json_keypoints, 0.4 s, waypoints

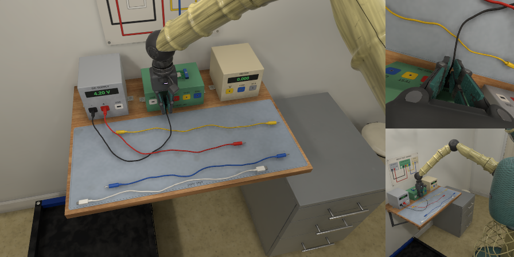R 856 -387 58, -1 1 -100, 54 84 0, 10. Camera 289 66 755, 46 -48 -75, -71 -70 1
{"arm": {"points": [858.0, -387.7, 177.5, 848.1, -399.5, 57.5, 864.6, -373.9, 57.5]}}

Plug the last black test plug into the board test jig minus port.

{"arm": {"points": [859.2, -389.3, 178.1, 842.9, -412.5, 58.0, 874.1, -364.3, 58.2]}}
